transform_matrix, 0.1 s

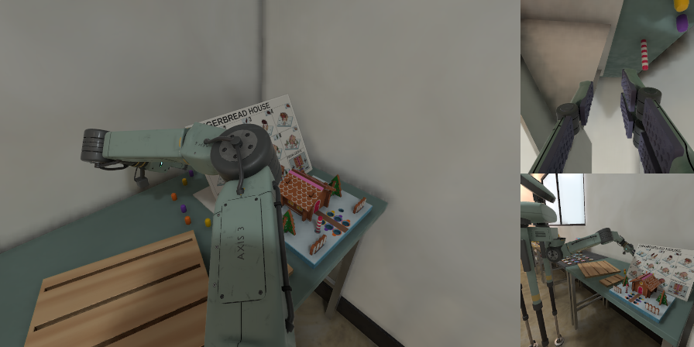R 889 53 143, 49 -65 -58, 81 59 1, 29. Base. Camera 242 -20 540, 80 -19 -57, -23 -97 0
matrix: -0.339 0.806 0.486 0.889 0.474 0.592 -0.652 0.053 -0.813 0.009 -0.582 0.143; gripper: 0.029
base: 0.000 0.000 0.000

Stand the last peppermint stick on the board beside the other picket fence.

matrix: -0.348 0.774 0.529 0.940 0.437 0.634 -0.638 0.029 -0.829 0.009 -0.559 0.140
